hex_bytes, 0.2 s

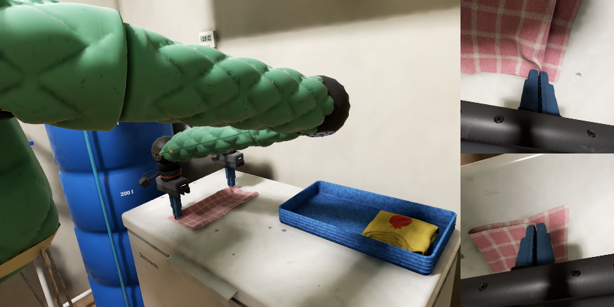R -216 475 904, 1 100 0, -72 1 69, 2. L -41 474 1101, 0 100 0, -72 0 70, 2. Base. Camera 504, -3 31 95, 100 10 0

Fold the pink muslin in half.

80682482F800800800F46807831832800800800F4A800800800
